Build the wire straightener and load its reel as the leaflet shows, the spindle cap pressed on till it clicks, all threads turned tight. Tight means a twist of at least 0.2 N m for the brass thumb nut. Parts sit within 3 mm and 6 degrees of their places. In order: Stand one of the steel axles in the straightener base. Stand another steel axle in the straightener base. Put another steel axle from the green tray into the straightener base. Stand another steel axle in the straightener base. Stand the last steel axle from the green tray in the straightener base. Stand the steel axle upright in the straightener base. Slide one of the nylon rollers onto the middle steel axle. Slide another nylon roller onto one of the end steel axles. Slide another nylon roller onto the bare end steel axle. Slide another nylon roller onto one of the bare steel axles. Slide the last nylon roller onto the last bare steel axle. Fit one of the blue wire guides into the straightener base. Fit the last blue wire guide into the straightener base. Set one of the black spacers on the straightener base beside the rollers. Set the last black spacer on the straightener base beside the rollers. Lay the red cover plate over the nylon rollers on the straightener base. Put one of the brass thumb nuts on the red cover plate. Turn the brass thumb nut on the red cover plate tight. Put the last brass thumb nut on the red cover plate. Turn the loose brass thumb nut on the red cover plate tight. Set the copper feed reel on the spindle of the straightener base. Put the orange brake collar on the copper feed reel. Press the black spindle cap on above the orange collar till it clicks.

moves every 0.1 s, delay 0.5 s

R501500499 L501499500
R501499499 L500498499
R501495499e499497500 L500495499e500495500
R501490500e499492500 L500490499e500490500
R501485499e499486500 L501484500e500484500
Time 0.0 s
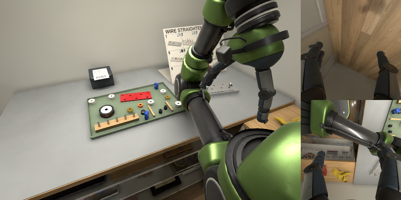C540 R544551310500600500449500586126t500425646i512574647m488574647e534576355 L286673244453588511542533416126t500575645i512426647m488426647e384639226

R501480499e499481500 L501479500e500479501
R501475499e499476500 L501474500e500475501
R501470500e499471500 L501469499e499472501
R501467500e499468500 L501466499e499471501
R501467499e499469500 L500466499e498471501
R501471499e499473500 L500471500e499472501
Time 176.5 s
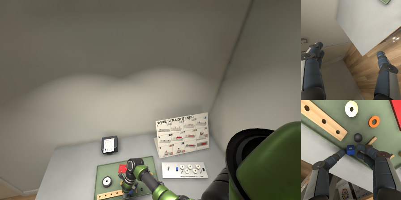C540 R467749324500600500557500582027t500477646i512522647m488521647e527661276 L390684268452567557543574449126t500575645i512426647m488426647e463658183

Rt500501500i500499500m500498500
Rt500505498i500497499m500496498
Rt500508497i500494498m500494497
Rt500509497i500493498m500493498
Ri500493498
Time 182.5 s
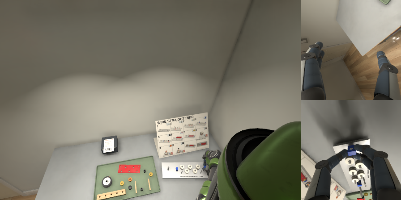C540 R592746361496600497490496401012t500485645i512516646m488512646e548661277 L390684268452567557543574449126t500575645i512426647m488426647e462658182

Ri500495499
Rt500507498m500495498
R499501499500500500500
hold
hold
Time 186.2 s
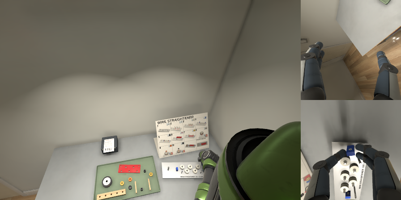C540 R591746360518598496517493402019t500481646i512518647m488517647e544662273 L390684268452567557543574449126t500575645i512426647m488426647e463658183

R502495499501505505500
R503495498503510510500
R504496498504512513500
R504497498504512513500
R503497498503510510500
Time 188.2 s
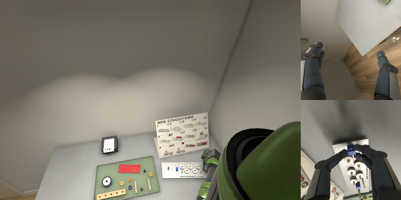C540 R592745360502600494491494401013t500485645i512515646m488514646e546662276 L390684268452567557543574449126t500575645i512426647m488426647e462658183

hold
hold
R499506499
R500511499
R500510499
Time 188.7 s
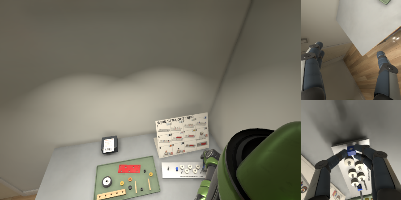C540 R592747360502600493490493401013t500485645i512515646m488513646e547661277 L390684268452567557543574449126t500575645i512426647m488426647e462658183

R500505499
hold
hold
Rt500503499i500495498
Rt500501500i500498500m500499500
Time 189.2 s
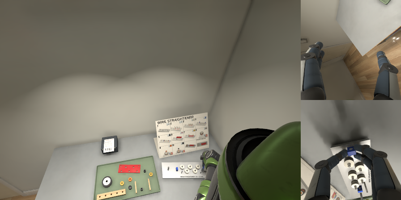C540 R592750360502600493490493401013t500485645i512515646m488514646e547661278 L390684268452567557543574449126t500575645i512426647m488426647e462658183

Rt500499500i500501500m500501500
Rt500498500i500502500m500503500
Rt500498500i500502500
hold
R500497499
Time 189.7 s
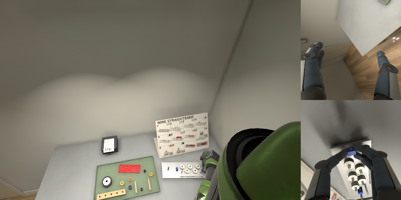C540 R592750360502600493490493401013t500485645i512515646m488514646e548661278 L390684268452567557543574449126t500575645i512426647m488426647e462658183

R500487499
R499474499t500499500i500501500m500502500
R496462499500499500500t500498500
R489458499500497500500
R471467498501491501500m500501501
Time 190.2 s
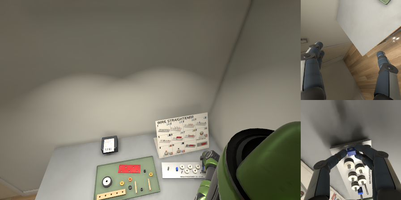C540 R592751360502600493490493401018t500482645i512518647m488516646e547661278 L390684268452567557543574449126t500575645i512426647m488426647e462658182

R451480497501485501500
R436492497501480501500
R429497498501477501500
R427499497501477501500
R427500497501477501500
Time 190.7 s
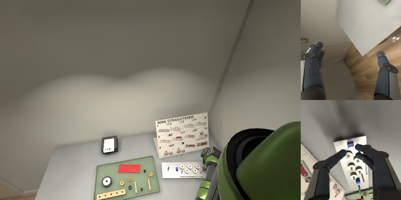C540 R588737360502600494493494400021t500480645i512519647m488518646e544662273 L390684268452567557543574449126t500575645i512426647m488426647e462658183

R427500497501477502500
R427500497501477502500
R427500497501477502500
R427499498501477502500
R427499498501477502500
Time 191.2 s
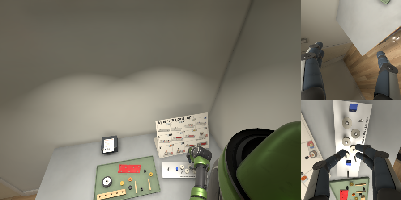C540 R560735360504600496524495403021t500480645i512519647m488519647e538663264 L390684268452567557543574449126t500575645i512426647m488426647e463658183

R427499498501476502500
R427500498501476503500
R427500498501477503500
R427500498501477503500
R429501498500478503500
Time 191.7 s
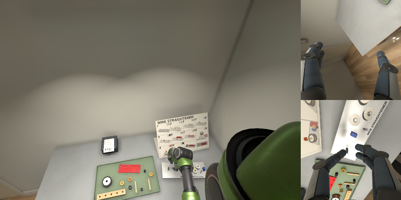C540 R530735359504600498554496416021t500480645i512519647m488519647e538663261 L390684268452567557543574449126t500575645i512426647m488426647e463658183

R438509499500480502500
R452520499500485502500
R471529499500491501500
R486532499
R496523500
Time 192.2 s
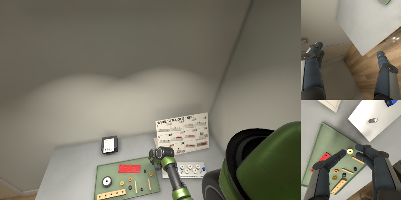C540 R503736359502600500577499436021t500480645i512519647m488519647e537663265 L390684268452567557543574449126t500575645i512426647m488426647e463658183

hold
R501503500501500501500
hold
hold
hold
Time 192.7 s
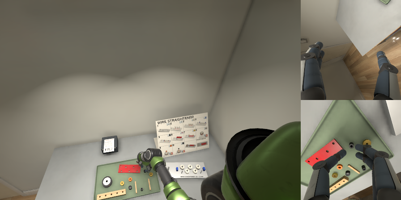C540 R487745358501600500587499450021t500480645i512519647m488519647e533662273 L390684268452567557544574449126t500575645i512426647m488426647e463658182

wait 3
R500503499
R500507499
R500512499
R500515499
R500515499
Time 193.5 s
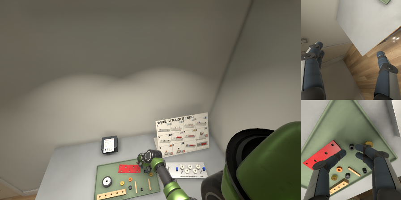C540 R487747359500600500587500450021t500480645i512519647m488519647e533662274 L390684268452567557543574449126t500575645i512426647m488426647e463658182

R500513499
R500508499
hold
hold
Rt500503501i500496500m500495500
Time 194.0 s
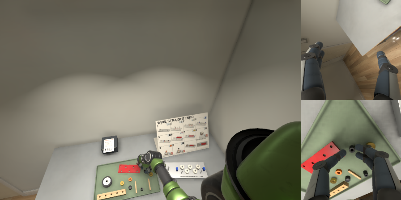C540 R487752359500600500587500450021t500480645i512519647m488519647e532662276 L390684268452567557543574449126t500575645i512426647m488426647e463658183

R501499499t500504501i500495500m500494500
Rt500504500i500495500m500494500
Rt500501500i500499500m500498500
Rt500505498i500497499m500496498
Rt500503500i500498500m500499500
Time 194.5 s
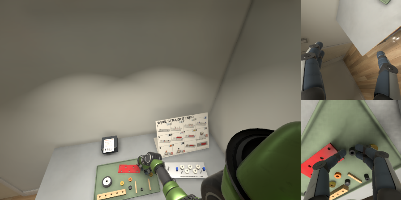C540 R487754359500600500587500450020t500481645i512518647m488518647e532662277 L390684268452567557543574449126t500575645i512426647m488426647e463658182

Rt500503499i500498499m500497499
Rt500504499i500496499m500496499
Rt500507497i500494498m500494498
Ri500494498
Rt500506498i500493498m500495499
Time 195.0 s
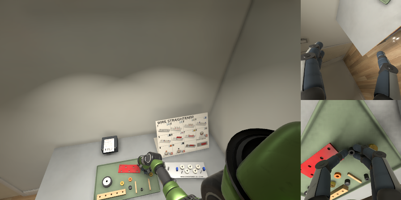C540 R487754358500600500587500450009t500486645i512513646m488512646e532662277 L390684268452567557543574449126t500575645i512426647m488426647e463658182

Rm500497499
hold
Ri500495498m500497499
Rt500504498
R501493499t500502499i500497499m500498499
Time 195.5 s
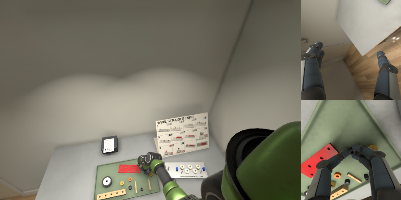C540 R487754358500600500587500450005t500488644i512512646m488508646e532662277 L390684268452567557543574449126t500575645i512426647m488426647e463658182

R501482499500499500500
R506471499500498500500m500499500
R513462499500495500500
R526462498500492500500t500502500
R539468497500487500500
R552479496499483500500t500503499
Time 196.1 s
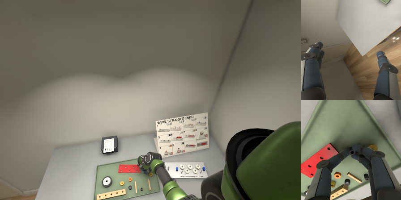C540 R487753358500600500587500450005t500488644i512512646m488508646e532662276 L390684268452567557543574449126t500575645i512426647m488426647e463658182

R561489496499480500500
R565495497499478500500t500502499
R567498497500477500500t500501500i500498500
R568499496500477499500m500499500
R568500496500477499500
